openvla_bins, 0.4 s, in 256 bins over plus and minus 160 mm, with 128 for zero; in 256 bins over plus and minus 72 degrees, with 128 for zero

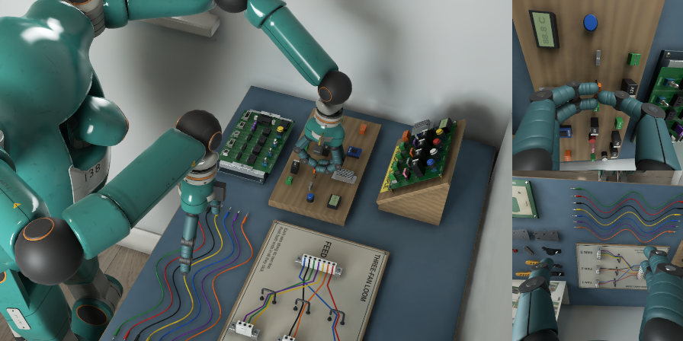R -101 113 1488, -5 73 68, 24 -65 72, 126, tips 0 -75 146, 12 74 147, -12 74 147. L 138 -7 1954, -11 71 69, -94 -31 16, 0, tips 0 8 129, 12 -7 130, -12 -7 130. Base. Camera 1357, 5 -73 -68

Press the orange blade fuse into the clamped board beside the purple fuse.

128 128 128 128 128 128 255 128 128 128 128 128 128 128 128 128 95 96 135 128 128 128 0 128 128 128 128 129 127 128 129 127 128 128 128
